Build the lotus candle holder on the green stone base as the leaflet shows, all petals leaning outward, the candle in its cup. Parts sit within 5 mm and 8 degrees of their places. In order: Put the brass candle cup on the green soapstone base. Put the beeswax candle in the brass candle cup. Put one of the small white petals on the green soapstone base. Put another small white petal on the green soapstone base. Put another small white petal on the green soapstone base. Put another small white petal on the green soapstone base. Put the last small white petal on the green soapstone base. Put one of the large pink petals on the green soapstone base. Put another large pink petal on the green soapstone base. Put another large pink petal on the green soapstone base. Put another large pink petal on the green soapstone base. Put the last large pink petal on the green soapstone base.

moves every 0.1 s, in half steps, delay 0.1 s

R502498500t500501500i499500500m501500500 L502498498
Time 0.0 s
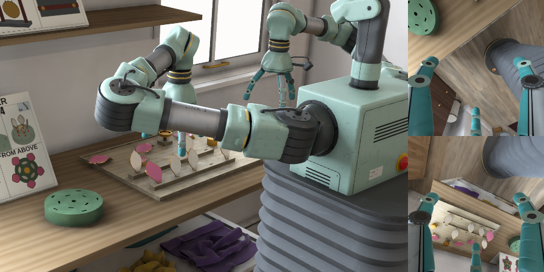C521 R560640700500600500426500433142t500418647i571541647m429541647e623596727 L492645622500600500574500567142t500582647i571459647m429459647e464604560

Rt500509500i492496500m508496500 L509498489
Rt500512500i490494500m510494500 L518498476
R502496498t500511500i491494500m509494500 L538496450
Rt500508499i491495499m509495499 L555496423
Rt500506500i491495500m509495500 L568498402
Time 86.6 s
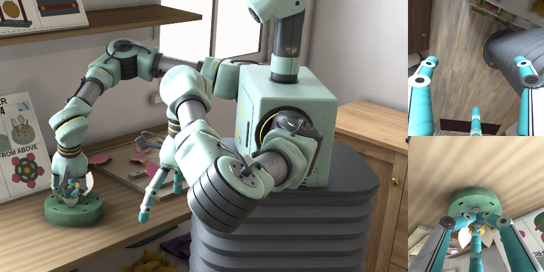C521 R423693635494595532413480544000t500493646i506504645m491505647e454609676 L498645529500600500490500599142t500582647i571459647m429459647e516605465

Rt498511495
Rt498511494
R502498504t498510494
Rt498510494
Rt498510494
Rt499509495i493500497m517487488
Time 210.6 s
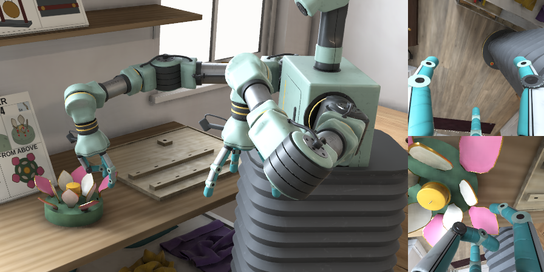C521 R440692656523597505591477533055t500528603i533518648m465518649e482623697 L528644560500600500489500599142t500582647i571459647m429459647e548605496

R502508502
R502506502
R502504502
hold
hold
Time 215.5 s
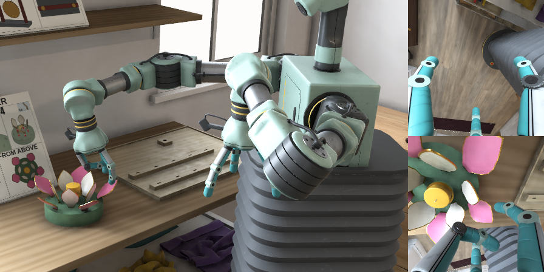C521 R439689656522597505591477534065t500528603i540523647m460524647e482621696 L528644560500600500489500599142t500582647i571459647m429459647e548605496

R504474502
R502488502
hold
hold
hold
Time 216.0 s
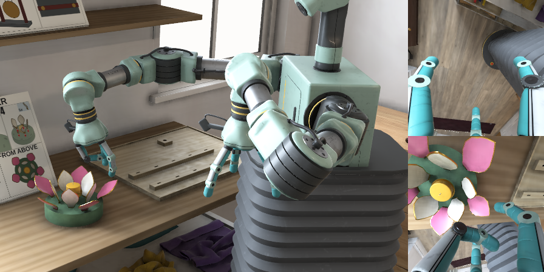C521 R439684656523597505591477534065t500528603i540523647m460524647e481617696 L528644560500600500489500599142t500582647i571459647m429459647e548605496

R501488512502512504500t500474530i490494500m509494500e501506506 Le498500500
R498476520505526508500t500437543i498499500m502498500
R491458539507548513500t500429536i506504500m494503500
R486442549508566517500t500449516
R481430560508582519500t500474503
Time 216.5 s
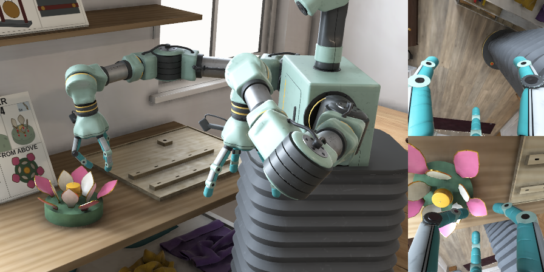C521 R437679660518598504597482514069t500466646i540523647m460523647e482617701 L528645560500600500489500599142t500582647i571459647m429459647e548605496

R479426562506588522500
R480426564504588520500t500495500
R481430558502582518500t500497500i501500500
R486446545501566514500
R491462531501544510500
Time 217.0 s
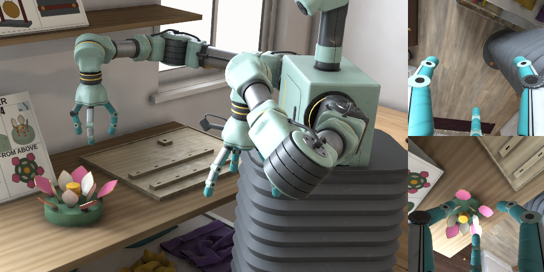C521 R432662674503600500585497448087t500449647i544526647m456525647e486609716 L528644560500600500489500599142t500582647i571459647m429459647e548605496

R497480516501524506500
hold
R502496502
hold
hold
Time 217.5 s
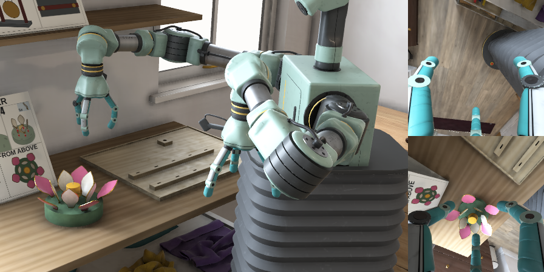C521 R430659677500600500577501436087t500448647i545526647m456525647e487608719 L528644560500600500489500599142t500582647i571459647m429459647e548605496

hold
hold
hold
hold
hold
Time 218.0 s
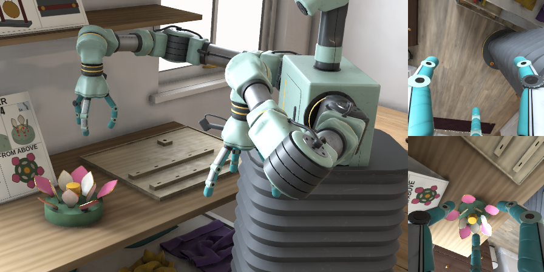C521 R430659677500600500577501436087t500448647i545526647m456525647e487608719 L528644560500600500489500599142t500582647i571459647m429459647e548605496

done
